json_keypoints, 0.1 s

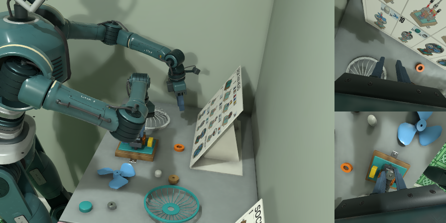R 393 42 93, 0 0 -100, -93 -36 0, 24. L 585 238 112, 21 1 -98, 3 -100 0, 32. Base. Camera 274 -1269 882, 15 87 -46, 99 -13 8
{"right": {"points": [393.2, 42.5, 212.7, 413.1, 50.3, 92.6, 372.4, 34.6, 92.8]}, "left": {"points": [560.4, 237.4, 229.7, 586.3, 212.0, 112.4, 584.7, 264.1, 112.3]}, "base": [0.0, 0.0, 0.000]}

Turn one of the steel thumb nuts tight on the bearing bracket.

{"right": {"points": [393.2, 42.3, 212.7, 412.9, 40.9, 92.6, 372.6, 44.0, 92.8]}, "left": {"points": [560.6, 237.5, 229.5, 586.4, 212.0, 112.2, 584.8, 264.1, 112.1]}, "base": [-0.1, 0.1, 0.000]}
